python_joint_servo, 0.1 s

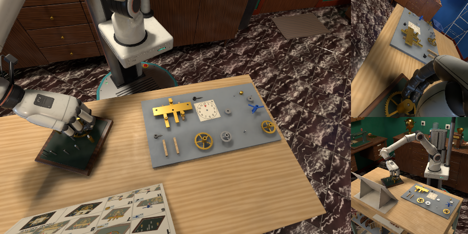R joints 58 33 82 3 101 -155, 444 -392 56, 0 2 -100, 56 83 2, 33, tips 21 40 177, 34 93 179, 9 94 178, -15 57 96, -31 55 84. Torso joints 391. Base. Camera 870 -300 661, -38 30 -87, 55 83 5
arm.servo_j([1.009, 0.576, 1.440, 0.053, 1.762, -2.701])
arm.gripper.move(0.033)
arm.move_thumb(0.021, 0.040, 0.177)
arm.move_index(0.034, 0.093, 0.179)
arm.move_middle(0.009, 0.094, 0.178)
arm.move_ring(-0.015, 0.057, 0.096)
arm.move_little(-0.031, 0.055, 0.084)
torso.move(0.391)
base.move(0.000, 0.000, 0.000)

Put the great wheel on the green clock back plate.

arm.servo_j([1.007, 0.557, 1.424, 0.037, 1.797, -2.692])
arm.gripper.move(0.031)
arm.move_thumb(0.021, 0.041, 0.177)
arm.move_index(0.034, 0.092, 0.179)
arm.move_middle(0.009, 0.092, 0.178)
arm.move_ring(-0.014, 0.057, 0.096)
arm.move_little(-0.029, 0.056, 0.084)
